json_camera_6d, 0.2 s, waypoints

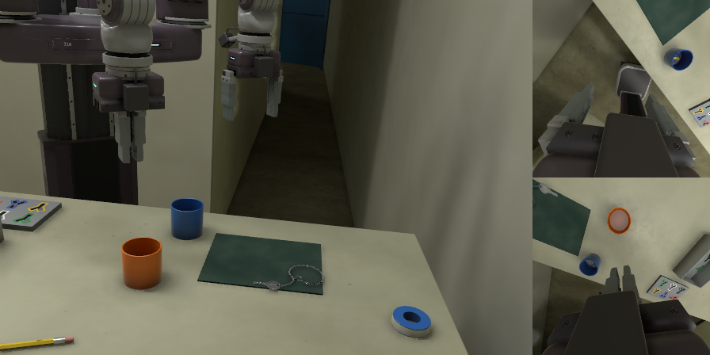R -213 -39 734, -8 93 37, -85 13 -51, 10. L -31 -134 951, -7 93 37, -83 14 -53, 94. Camera 431, 7 -93 -36
{"right": {"position": [-0.213, -0.039, 0.734], "rotation": [0.520, 0.351, -0.779, -0.851, 0.130, -0.509], "gripper": 0.010}, "left": {"position": [-0.031, -0.134, 0.951], "rotation": [0.546, 0.343, -0.764, -0.835, 0.145, -0.531], "gripper": 0.094}}

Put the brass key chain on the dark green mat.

{"right": {"position": [-0.191, -0.021, 0.774], "rotation": [0.497, 0.355, -0.791, -0.865, 0.128, -0.486], "gripper": 0.007}, "left": {"position": [-0.031, -0.134, 0.951], "rotation": [0.546, 0.342, -0.765, -0.835, 0.144, -0.531], "gripper": 0.094}}
